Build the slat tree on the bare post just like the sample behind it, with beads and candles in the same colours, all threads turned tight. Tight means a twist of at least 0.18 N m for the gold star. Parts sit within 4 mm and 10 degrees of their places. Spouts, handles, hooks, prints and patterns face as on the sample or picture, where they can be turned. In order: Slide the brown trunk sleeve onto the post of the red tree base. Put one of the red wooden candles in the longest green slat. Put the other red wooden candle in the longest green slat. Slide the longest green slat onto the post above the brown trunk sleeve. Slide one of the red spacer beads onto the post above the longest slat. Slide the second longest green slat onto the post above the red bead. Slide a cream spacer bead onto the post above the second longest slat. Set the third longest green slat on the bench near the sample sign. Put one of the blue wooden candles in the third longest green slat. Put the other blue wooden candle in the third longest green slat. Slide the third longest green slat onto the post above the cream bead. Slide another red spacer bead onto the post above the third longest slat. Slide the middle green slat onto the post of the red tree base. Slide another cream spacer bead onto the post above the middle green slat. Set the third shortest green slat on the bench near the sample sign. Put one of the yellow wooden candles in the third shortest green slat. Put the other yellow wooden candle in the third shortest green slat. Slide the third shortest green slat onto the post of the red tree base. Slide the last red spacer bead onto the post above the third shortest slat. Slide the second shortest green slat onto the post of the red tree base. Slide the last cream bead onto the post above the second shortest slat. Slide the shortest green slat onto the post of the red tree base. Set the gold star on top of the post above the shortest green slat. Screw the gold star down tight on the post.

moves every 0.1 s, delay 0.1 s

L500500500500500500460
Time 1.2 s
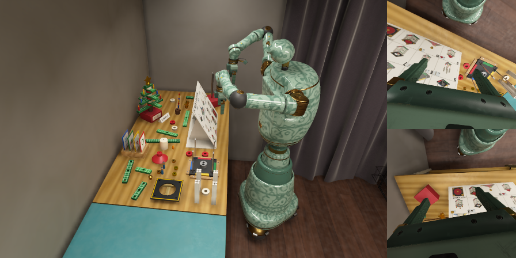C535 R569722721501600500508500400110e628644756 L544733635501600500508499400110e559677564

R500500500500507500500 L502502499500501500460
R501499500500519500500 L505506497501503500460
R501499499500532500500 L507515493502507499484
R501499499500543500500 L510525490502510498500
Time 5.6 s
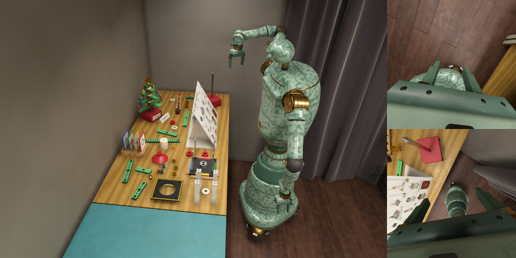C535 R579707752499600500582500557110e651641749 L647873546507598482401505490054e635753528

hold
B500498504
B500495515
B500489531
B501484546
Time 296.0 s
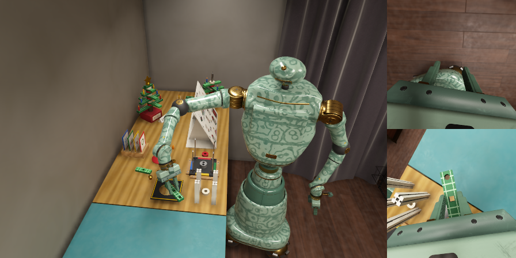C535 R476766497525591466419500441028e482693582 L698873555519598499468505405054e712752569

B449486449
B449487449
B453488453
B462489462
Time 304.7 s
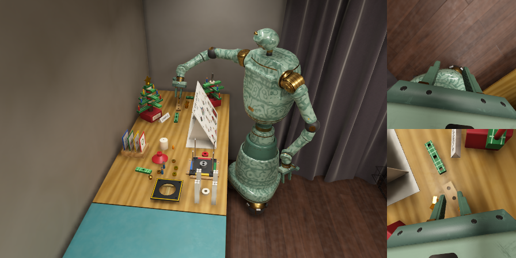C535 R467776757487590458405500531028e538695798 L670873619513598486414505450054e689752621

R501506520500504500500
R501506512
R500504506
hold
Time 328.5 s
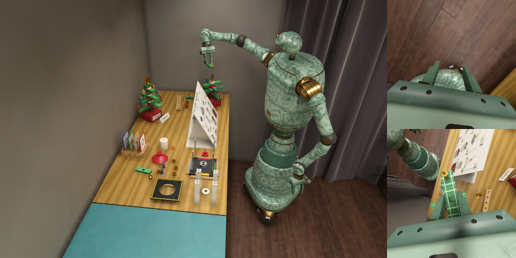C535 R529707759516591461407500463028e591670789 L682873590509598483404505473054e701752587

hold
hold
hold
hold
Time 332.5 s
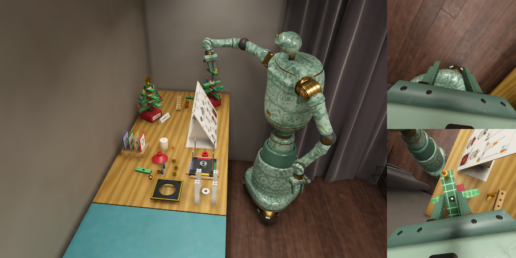C535 R537727770522589460413500451028e597678795 L682873590510598483404505473054e701752587

R500513500
R500520500
R500527500
R500529500
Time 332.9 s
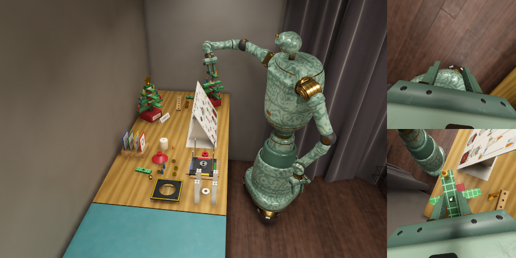C535 R537735770522589460413500451028e597680795 L682873590509598483404505473054e701752587

R500526500
R500519500
R500512500
R500505500
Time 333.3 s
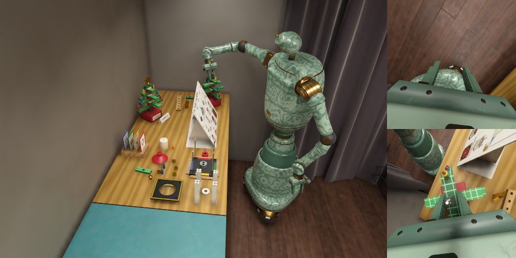C535 R537745770523589460413500451028e596682795 L682873590510598483404505473054e701752587

hold
hold
R500502500
R500500500500500500510
hold
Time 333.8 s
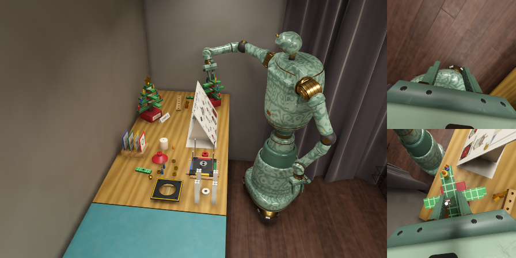C535 R537745770522589460413500451029e596682795 L682873590509598483404505473054e701752587

hold
hold
R501498500
R499493503
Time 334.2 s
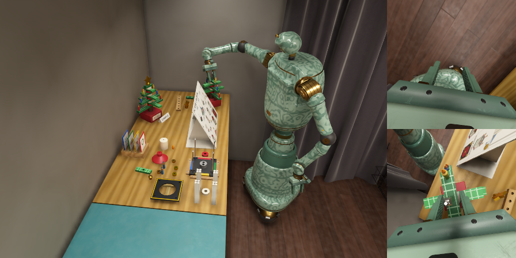C535 R537745770522589460413500451038e596683795 L682873590509598483404505473054e701752587

R497485506500500500503
R494474511e496490498
R493466514e495487495
R494462512e495486494
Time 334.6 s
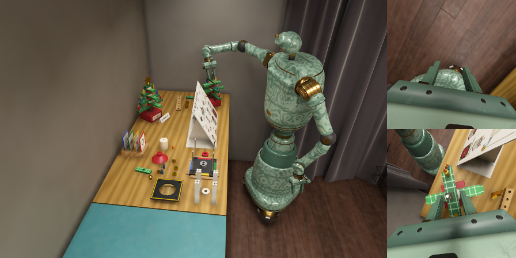C535 R535737773522589460413500451041e595679794 L682873590510598483404505473054e701752587

R495461506501501500500e496485495
R497458497501503500500
R498455486502505501500
R498460474503507501500
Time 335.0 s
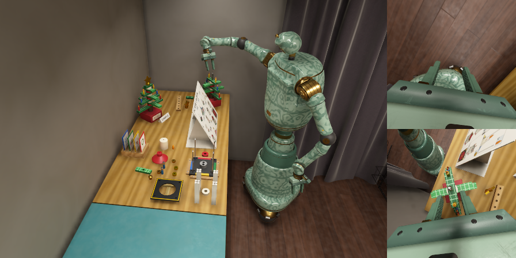C535 R533722775521589460412500453041e594674793 L682873590510598483404505473054e701752587

R497469466504509501500
R496480463504511501500
R495490464504511501500
R496496469503510501500
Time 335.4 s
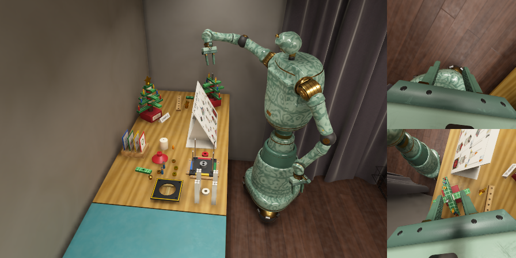C535 R532708760513592464406500467041e594671792 L682873590510598483404505473054e701752587

R497499475502508501500
R498501482502506501500
R499501488
R500500494500502500500
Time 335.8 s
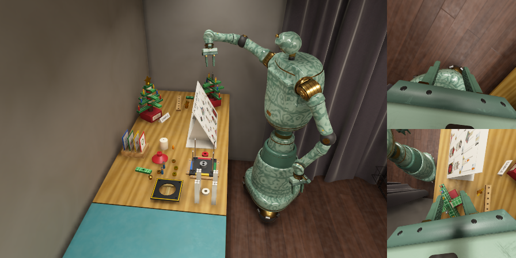C535 R531708751508594467403500477041e593671791 L682873590510598483404505473054e701752587

hold
hold
hold
B500500501
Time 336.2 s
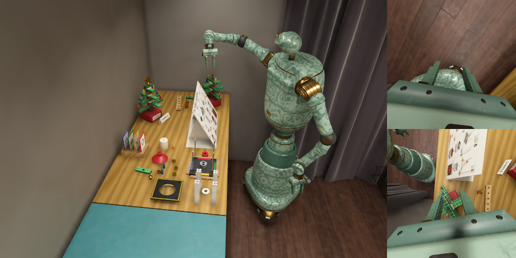C535 R531708750508594466402500478041e593671791 L682873590510598483404505473054e701752587

R500500500 B502503508
B506509520
B511517535
B514523549
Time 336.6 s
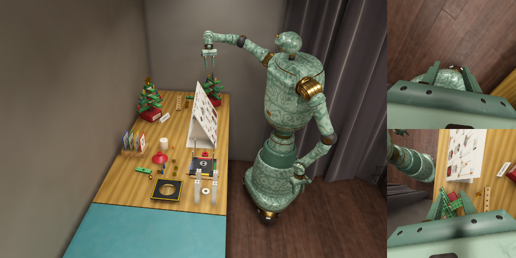C535 R527708742509594466403500475041e586671783 L685873589510598483405505469054e705752585

B517528560
B519531568
B520533572
B520534574
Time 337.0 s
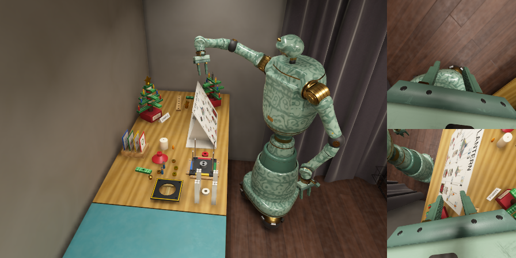C535 R513708701515594469410500457041e562671751 L696873579513598486412505452054e717752580

B520534573
B519532568
B517528559
B513522548
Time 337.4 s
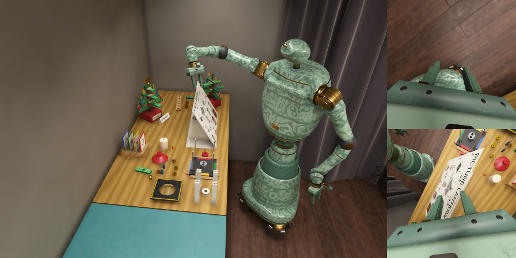C535 R507708653521594473420500439041e545671713 L711873571516598489424505435054e731752576

B510516536
B506509521
hold
hold
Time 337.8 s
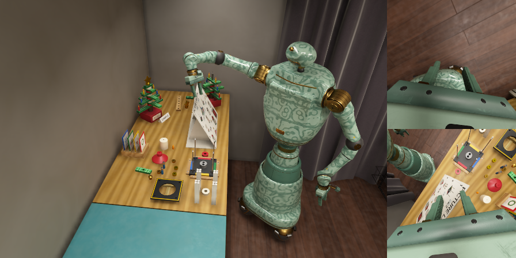C535 R507708631523594475426500432041e541671699 L718873569516598491430505429054e736752576

hold
hold
hold
R502501495501502500518
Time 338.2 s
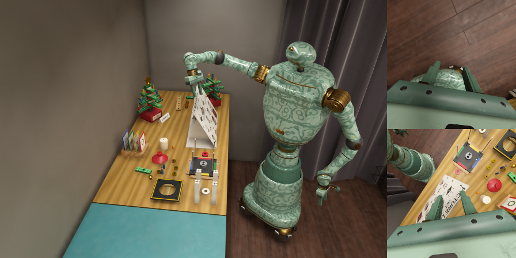C535 R507708632523594475426500433041e541671700 L718873570517598490430505429054e736752576

R504502490501504501500
R507506482502506502500
R510511475503509502500
R513519469504513503500
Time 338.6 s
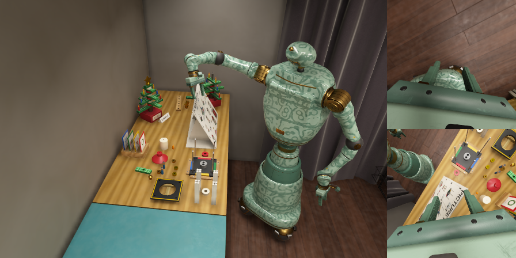C535 R509710627520595475422500438059e540671697 L718873570517598490430505429054e736752576

R514526466505515503500
R513534468506516503500
R510540472506516503500
R508545477506517503500
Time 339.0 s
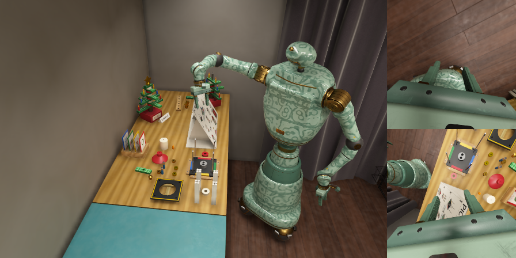C535 R515723613510597480410501456059e537673690 L718873570517598490430505429054e736752576

R507548481506517502500
R506550485506517502500
R505551488506516502500e494512479
R504552491507516501500
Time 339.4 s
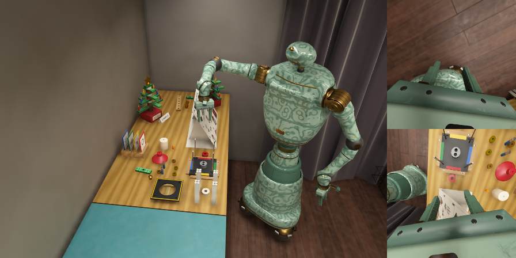C535 R518743606503599488402500480059e534678681 L718873570517598490430505429054e736752576

R503552494507516501500
R502552495506515500500
R501552497505513500500
R501551498503510500500
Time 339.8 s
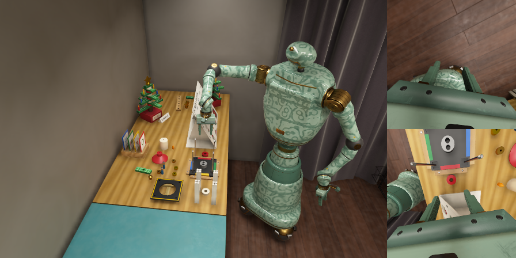C535 R519762603501600496400501499059e532684672 L718873569517598490430505429054e736752576

R501548498502507501500
R501542499
R500535500501501500500
R500525500500501500500
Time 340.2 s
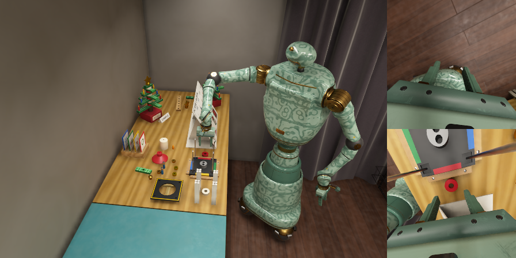C535 R520783602500600500401500510059e533694665 L718873570517598490430505429054e736752576

R500516500
R500507500
hold
R500500500
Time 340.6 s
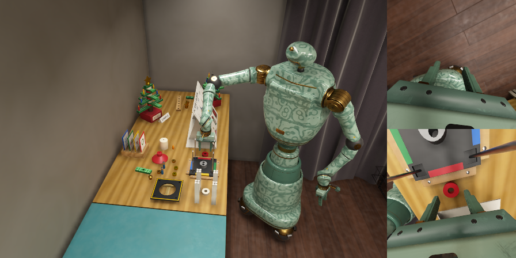C535 R520791602500600500401500511059e533699663 L718873570517598490430505429054e736752576

hold
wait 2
R500504498
R500509496
R500514497
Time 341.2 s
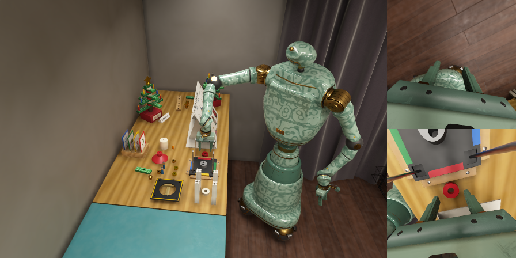C535 R520792602500600500401500511059e534700662 L718873570517598490430505429054e736752576

R500516499
R500514500
R501510500
hold
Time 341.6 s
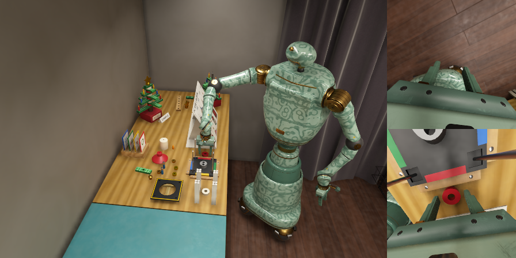C535 R520798601500600500401500511059e535704660 L718873570517598490430505429054e736752576

R500501500
hold
R500500500500500500460
R500500500500500500460
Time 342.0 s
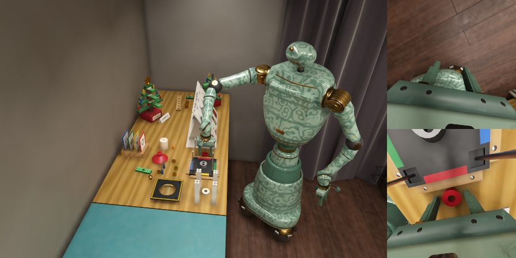C535 R520799601500600500401500511054e535704659 L718873570517598490430505429054e736752576

R500500500500500500460
R500499500500500500490
R500499500500500500490
R500500500500500500490
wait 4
R500492500
R500483501
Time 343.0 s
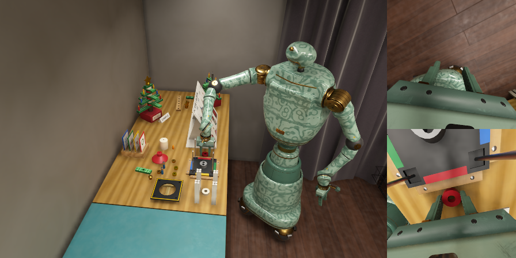C535 R520799601500600500401500511042e534704660 L718873570517598490430505429054e736752576

R500470501
R501460501500501500500
R500452500500505500500
R500449501500509499500e496470509
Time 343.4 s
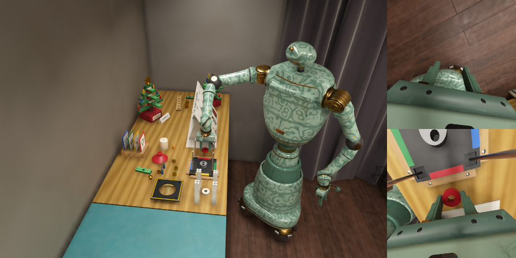C535 R520785601500600500401500512041e533695665 L718873570517598490430505429054e736752576

R499449501501513499500e498471510
R498450502501517499500
R498451501500518500500
R497453502500518500500
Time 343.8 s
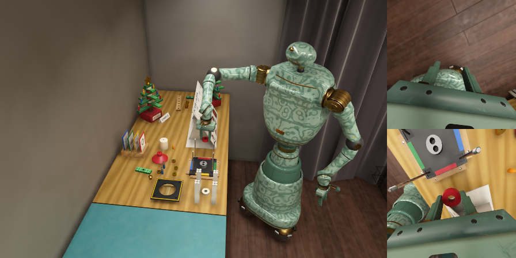C535 R519764602500600500406500533041e532684669 L718873569517598490430505429054e736752576

R497453502501518499500
R496453502501518499500
R495453503500518500500
R493454504500518500500
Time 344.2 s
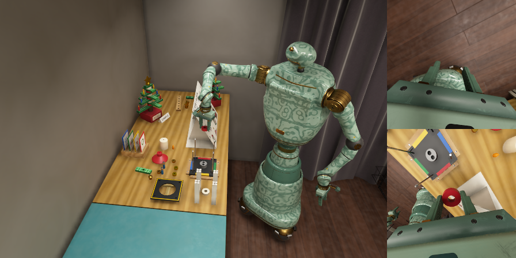C535 R517744602500600500417500557041e533676672 L718873569517598490430505429054e736752576

R491455505500517500500
R489457505501517499500
R487461506501515499500
R485467507500513500500
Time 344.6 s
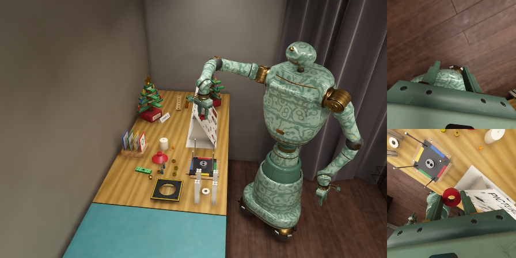C535 R513725604501600500435500576041e534668673 L718873570517598490430505429054e736752576

R483476508500511501500
R482485508500508500500
R484492506500505500500
R487497505500503500500
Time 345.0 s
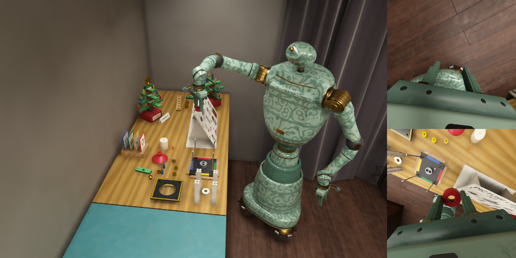C535 R506716607500600500445501584041e535665673 L718873570517598490430505429054e736752576

hold
R498500502
hold
hold
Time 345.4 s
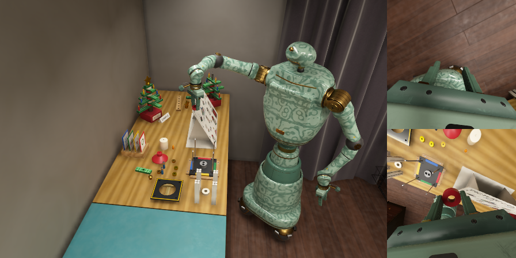C535 R503716608500600500448500585041e535665673 L718873570517598490430505429054e736752576

hold
B501500495
B502499487
B503499477
B503498468
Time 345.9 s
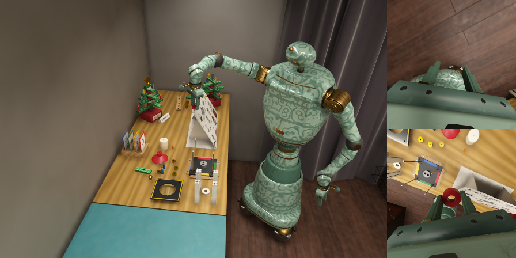C535 R502716612500600500450500586041e536665677 L716873568516598490428505431054e733752573

B505498459
B506497451
B507497443
R500500500 B508496437
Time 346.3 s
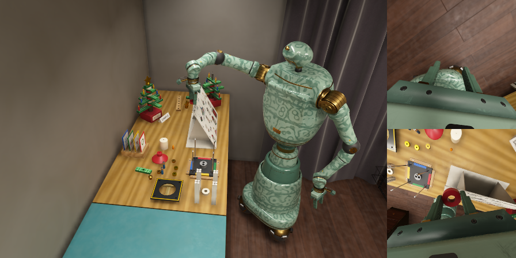C535 R498716632500600500461500592041e541665694 L705873561515598488420505440054e722752563

B508496431
B509496426
B509496422
B510495419
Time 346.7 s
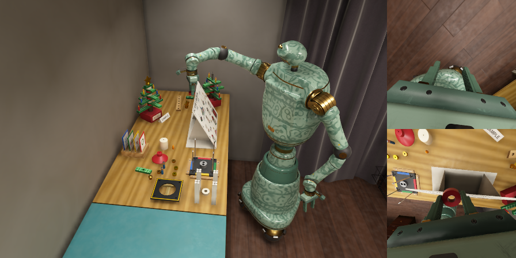C535 R497716661500600500478501598041e549665711 L687873554512598485411505456054e707752554

B510495417
B510495417
B510495418
R501499499501500500500 B510495419
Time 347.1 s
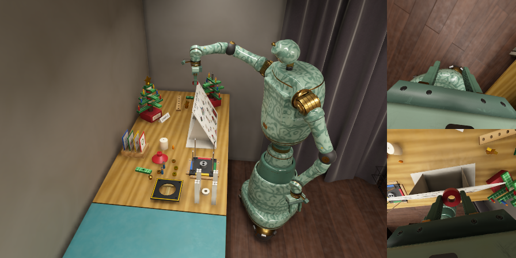C535 R505716703500600499506501600041e572665741 L660873549508598483402505481054e675752543

B509495422
B509495426
B508496431
B508497437
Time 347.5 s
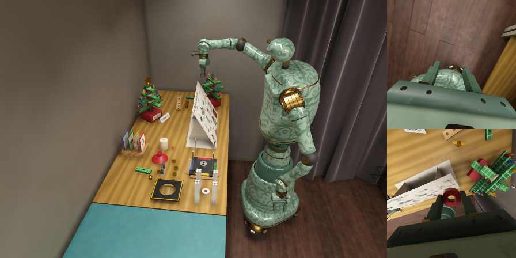C535 R521716736500600500528500596041e593665757 L636873551504598481400505504054e651752542

B507497444
B506497451
B505498459
B504498468
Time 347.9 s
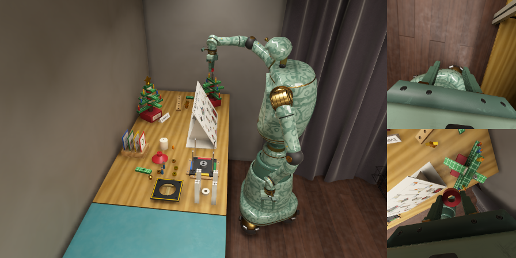C535 R536716757500600500543500590041e609665765 L620873555501598481402505520054e634752544

B503499478
B501499487
hold
hold
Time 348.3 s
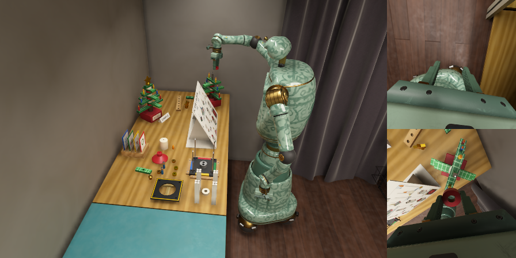C535 R543716763500600500548500587041e615665767 L615873557500598481404505526054e630752545

hold
hold
hold
hold
